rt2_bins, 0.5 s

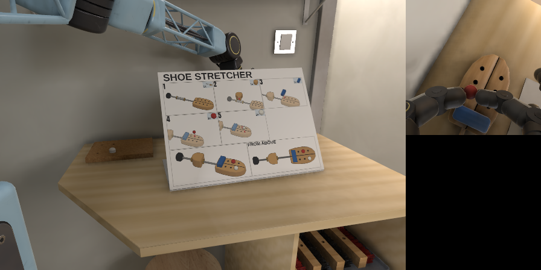R 978 -385 77, 21 -41 -89, -82 -57 8, 11, tips 0 -22 159, 30 94 176, 0 13 161, -30 94 176. Base. Camera 68 -206 318, 95 1 -31, 0 -100 -1

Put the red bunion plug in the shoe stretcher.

0 126 117 121 137 122 125 255 128 128 128 128 128 128 128 128 128 128 128 128 128 128 128
